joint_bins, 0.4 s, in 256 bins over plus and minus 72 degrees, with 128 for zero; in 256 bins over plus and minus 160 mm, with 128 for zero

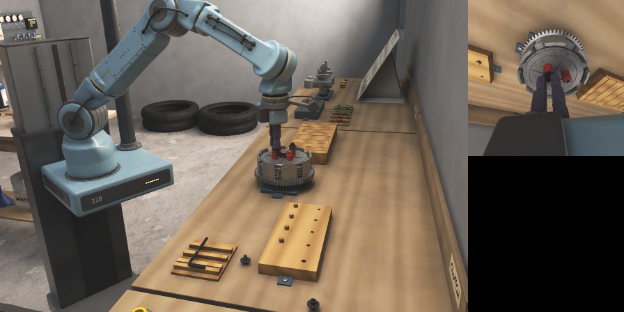R joints -41 43 -25 77 -2 76 105, 595 265 115, 0 0 -100, -92 40 0, 8. Torso joints 481. Base. Camera 1305 -438 460, -73 59 -35, 64 77 -5

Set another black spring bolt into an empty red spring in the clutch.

115 133 103 130 146 133 202 0 128 128 128 128
